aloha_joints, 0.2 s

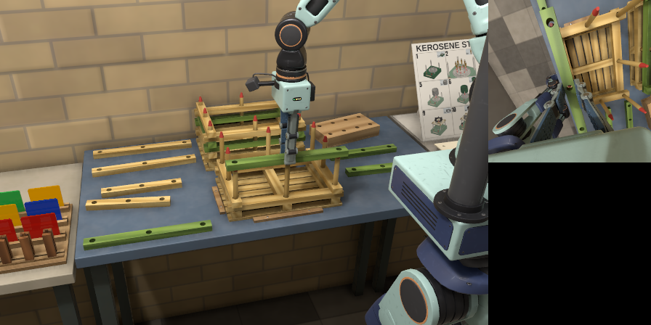R joints -28 26 25 120 -17 38 -24, 297 313 168, 0 0 -100, 100 -1 0, 23. Torso joints 399. Base. Camera -641 627 726, 84 -19 -51, -22 -97 -1
[-0.488, 0.449, 0.440, 2.092, -0.304, 0.661, -0.426, 0.17, 0.399, 0.000, 0.000, 0.000]

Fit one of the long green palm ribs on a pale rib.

[-0.507, 0.486, 0.418, 2.099, -0.331, 0.620, -0.403, 0.00, 0.399, 0.000, 0.000, 0.000]
